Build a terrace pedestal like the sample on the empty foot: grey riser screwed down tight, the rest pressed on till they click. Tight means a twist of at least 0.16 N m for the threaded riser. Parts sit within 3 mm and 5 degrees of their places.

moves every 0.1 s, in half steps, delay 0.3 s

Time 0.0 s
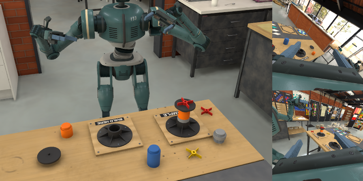C532 R410648610594506465470464412110e358700681 L519624595443507418422464551110e598675660

hold
B503499500
B511495500
B522490500
B533485500
B543481500
B550477500
B555475500
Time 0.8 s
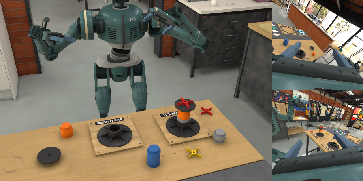C532 R408648604594506465470463412110e356700676 L517624589443507418422464551110e597675656

B559473500
B560473500
B560473500
B556475500
B550478500
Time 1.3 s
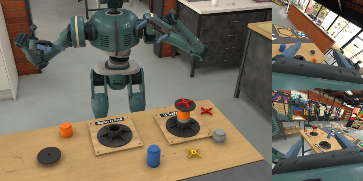C532 R399648574594506465470464412110e348700648 L508624559443507418422464551110e588675627

B543481500
B534484500
B524489500
B514494500
hold
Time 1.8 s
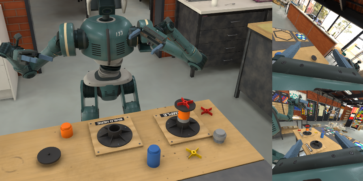C532 R391648544594506466470464412110e339700617 L500624529443507418422464551110e580675597

hold
hold
hold
hold
hold
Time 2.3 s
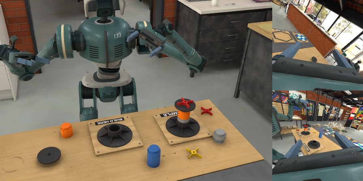C532 R390648540594506466470464412110e337700610 L499624525443507418422464551110e578675589

hold
L523522494503498501500
L550544485509494501500
L573562480521488506500
L581570477532480508470
L583576476542472511500
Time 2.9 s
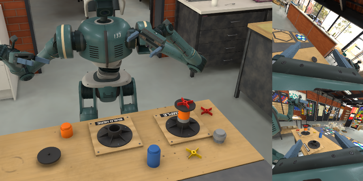C532 R390648539594506465470464412110e337700610 L500625524443508418422464551110e578676592

L585576476547468514500
L587578477551464513500
L588578479551464513500
L585576482549464513500
L587580481549462513500
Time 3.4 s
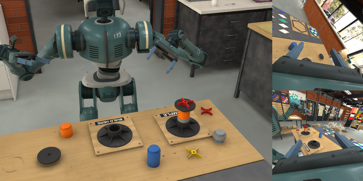C532 R390648539594506465470464412110e337700610 L521644518458529414419445521087e583676608

L585578484549460513500
L583576485548460511500
L583576485546460512500
L583576485546460512500
L584574486547460509500
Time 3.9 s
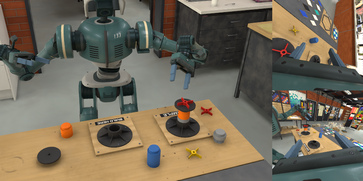C532 R390648539594506465470464412110e337700610 L545665513481563425429438466080e585672609

L582574487547460507500
L583574489545458508500
L583572489545456508500
L580570488544458506500
L576572487544460504500
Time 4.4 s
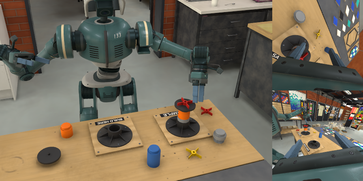C532 R390648539594506465470464412110e337700610 L567685509496589455456458421080e582673599

L572574488537464502500
L564574489528472501500
L542566492515486499500
L520554496506494498500
L508532497
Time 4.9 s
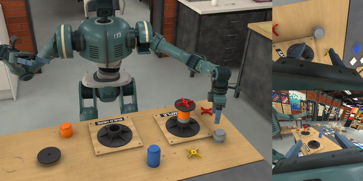C532 R390648539594506465470464412110e337700610 L588704506500600493492493401080e574671581

L503514497
hold
hold
hold
L503518495
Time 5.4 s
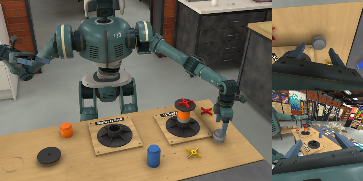C532 R390648539594506465470464412110e337700610 L594716505500600500500500400080e570671576

L504536492500500500490
L504544492
L501542496
L500534500
L500524500
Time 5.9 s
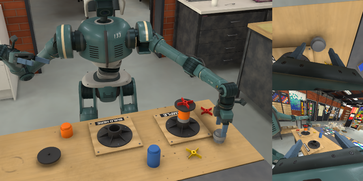C532 R390648539594506465470464412110e337700610 L594720505500600500499500400074e569672575

L500514500
hold
L500500500
hold
L500498500500500500486
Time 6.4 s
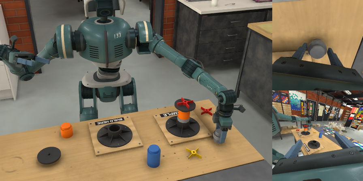C532 R390648539594506465470464412110e337700610 L595728504500600500499500400070e568675574

hold
L500500500
hold
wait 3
L500500500500500500494
hold
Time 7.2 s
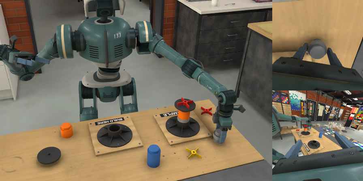C532 R390648539594506465470464412110e337700610 L595728504500600500500500400062e568675574

hold
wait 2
L500474500
L495444497
L477424493
L452424489500498500500
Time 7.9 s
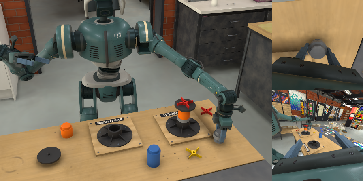C532 R390648539594506465470464412110e337700610 L594727504500600500499500400059e568675574

L426446481500494500500
L405472475501494502500
L396490474501494502500e471520476
L394494474500494500500
L397494476500494500500
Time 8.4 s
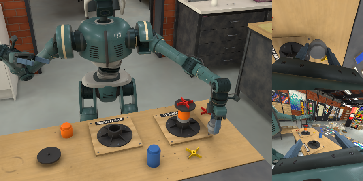C532 R390648539594506465470464412110e337700610 L582711501500600500502500400059e569671574

L394494481500494500500e475502475
L394492485500494500500e485488480
L393492490501494502500e487478481
L394492498501494502500e487478481
L394494504500492500500e485480482
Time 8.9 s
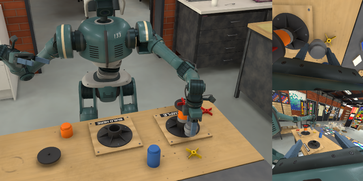C532 R390648539594506466470464412110e337700610 L554709495501600500508500400059e561675568

L392494511500492500500e482488483
L393492515499494503500e481484481
L396494522501494502500e479488482
L396494529501494502500e478484480
L396494531500494500500e472492480
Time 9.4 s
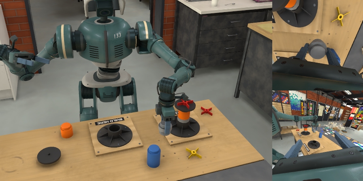C532 R390648539594506465470464412110e337700610 L526707495501600500514500401059e557670562

L399494532500494500500e466500480
L400494534501494502500
L399494532501494502500
L398498530500494500500
L402500529
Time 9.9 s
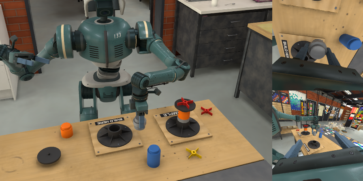C532 R390648539594506465470464412110e337700610 L498706503500600500519500402059e550667557

L422504520
L444508510
L469508502
L485504501
hold
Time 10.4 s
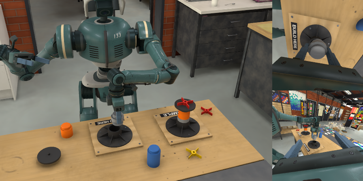C532 R390648539594506465470464412110e337700610 L474706510500600500523500403059e536669551

hold
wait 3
L502512499
L502526499502500499500
L503530501
L501526502
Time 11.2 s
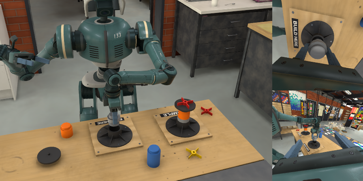C532 R390648539594506465470464412110e337700610 L471707510500600500523500403059e533669550

L500522500
L500518500
L500510500
hold
hold
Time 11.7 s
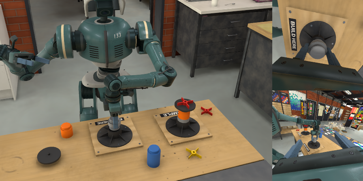C532 R390648539594506465470464412110e337700610 L471714510500600501523501403059e533672551

L502502499500548500500
L502504499500596500500
L502504499500616500500
L500504500500620500500
L500504500500622500500
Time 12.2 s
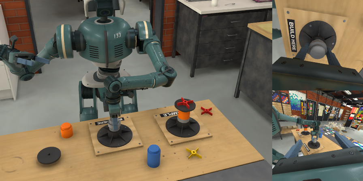C532 R390648539594506465470464412110e337700610 L471715510500600500509500400059e533672551

L500504500502620499500
L500504500503620501500
L500504500503620501500
L500504500500622500500
L500504500500622500500
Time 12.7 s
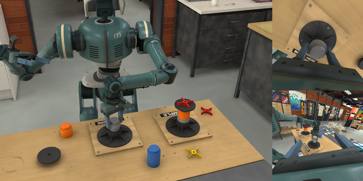C532 R390648539594506465470464412110e337700610 L471715510501600500416501446059e534668550

L500504500502620499500
L500504500501620502500
L501504502501622502500
L501504502502620499500
L501504502502620499500
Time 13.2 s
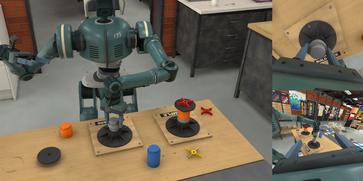C532 R390648539594506465470464412110e337700610 L471715510500600500413500550059e535665549

L501504502503620501500
L501504502503620501500
L501504502502620499500
L501504502502618499500
L501504502502620499500
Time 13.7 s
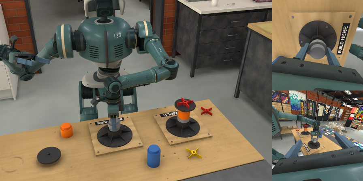C532 R390648539594506465470464412110e337700610 L471716510500600500506500600059e535662549

L501504502502620499500
L503504501502620499500
L502504499502618499500
L502504499502618499500
L500504500502622499500
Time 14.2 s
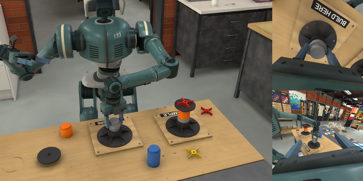C532 R390648539594506465470464412110e337700610 L471716510500600500592500540059e536660549

L500504500502612499500
L500504500502572499500
hold
hold
hold
